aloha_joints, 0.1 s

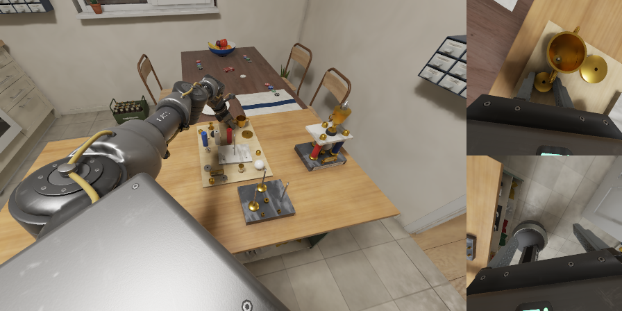R joints 127 39 -128 100 -73 25 145, 527 -352 265, 0 0 -100, 0 -100 0, 110. L joints 77 37 -108 19 -45 34 -114, 690 565 24, 40 -17 -90, -39 -92 0, 37. Torso joints 756. Base. Head 41 48. Camera 110 52 630, 51 44 -74, 65 -76 0
[1.341, 0.648, -1.889, 0.332, -0.786, 0.591, -1.988, 0.34, 2.224, 0.688, -2.239, 1.750, -1.267, 0.443, 2.533, 1.00, 0.756, 0.000, 0.000, 0.000, 0.711, 0.834]

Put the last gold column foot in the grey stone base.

[1.364, 0.694, -1.800, 0.416, -0.851, 0.497, -2.033, 0.28, 2.225, 0.689, -2.239, 1.753, -1.267, 0.442, 2.535, 1.00, 0.756, 0.000, 0.000, 0.000, 0.711, 0.834]
